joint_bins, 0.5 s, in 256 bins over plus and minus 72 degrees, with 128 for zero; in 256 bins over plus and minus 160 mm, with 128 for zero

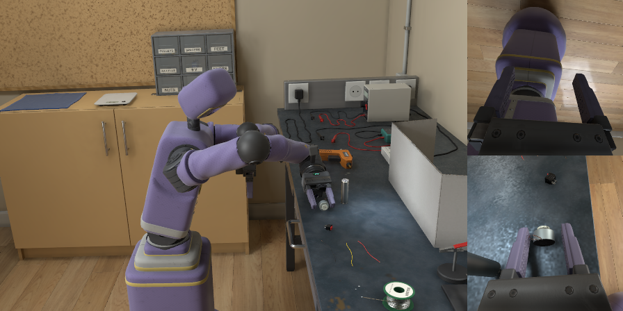R joints 139 31 -131 97 70 -114 -47, 459 -284 818, 11 -91 -41, -99 -12 0, 36. L joints 103 6 -70 120 97 -109 114, 275 -38 756, 0 0 -100, 0 -100 0, 68. Torso joints 91. Camera 286 -1473 1382, -4 94 -34, 100 2 -4

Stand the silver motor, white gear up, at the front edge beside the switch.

133 144 145 119 146 140 109 190 128 128 128 128 128 128 128 255 128
